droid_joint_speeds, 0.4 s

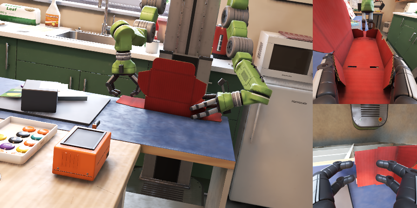R joints 7 -21 51 71 145 126 43, 437 -198 17, 0 17 -99, 4 99 17, 48, tips 18 -32 131, 18 32 131, -18 32 131, -18 -32 130. L joints 17 -3 38 37 106 -123 19, 454 81 26, -2 -93 -38, -100 2 -1, 126, tips 18 70 149, 18 -82 144, -18 -71 148, -18 64 150. Torso joints 808. Base. Camera 1889 55 452, -95 -8 -29, -13 98 14

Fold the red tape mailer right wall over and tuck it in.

[-0.30, 0.28, -0.19, -0.21, -0.25, -0.24, 0.37, 0.62, 0.000, 0.000, 0.000, 0.000, 0.000, 0.000, 0.000, 0.000, 0.000, 0.000, 0.000, 0.000, 0.00, -0.02, 0.01, 0.01, 0.00, 0.00, 0.00, 0.00, 0.000, 0.016, -0.006, 0.000, 0.000, 0.000, 0.000, 0.000, 0.000, 0.000, 0.000, 0.000, 0.000, 0.000, 0.000, 0.000]
